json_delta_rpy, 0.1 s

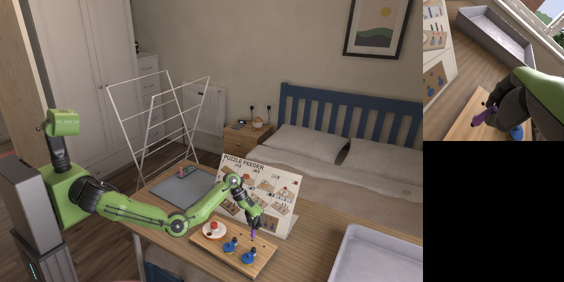R 498 -642 112, -4 -2 -100, 5 -100 2, 7, tips 15 35 124, 24 58 125, 6 56 125, -10 43 56. Base. Camera -373 -1116 995, 70 56 -44, 62 -79 -2

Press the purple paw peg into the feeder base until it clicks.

{"arm": {"position": {"x": 0.0, "y": -0.3, "z": -0.6}, "rotation": {"roll": 0.0, "pitch": 0.0, "yaw": -0.2}, "grip": 0.00, "thumb": {"thumb_x": -1.4, "thumb_y": -2.3, "thumb_z": 1.0}, "index": {"index_x": 0.6, "index_y": 1.5, "index_z": 0.3}, "middle": {"middle_x": 0.3, "middle_y": 1.2, "middle_z": 1.2}}}
